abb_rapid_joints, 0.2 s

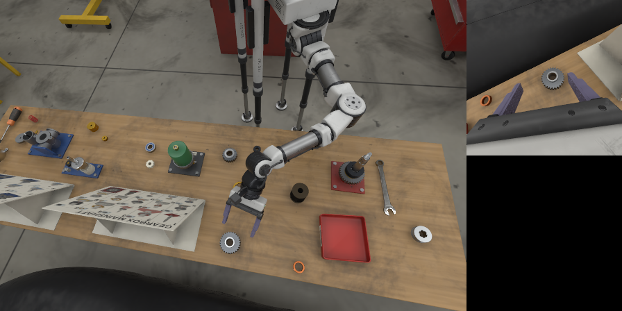R joints -2 90 84 83 124 58 -45, 813 -491 915, 55 -53 -64, -70 -72 0, 90. Torso joints 539. Base. Camera 943 -468 1715, -43 5 -90, 32 94 -10
MoveAbsJ [-1.8,89.6,83.7,83.0,124.4,57.5,-45.1], vmax, fine, tool0;
g_MoveTo 90.2;
Set_torso [539.4];
Set_base [0.0,0.0,0.0];

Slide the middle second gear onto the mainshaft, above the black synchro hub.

MoveAbsJ [1.5,87.3,84.9,77.2,124.4,52.7,-40.6], vmax, fine, tool0;
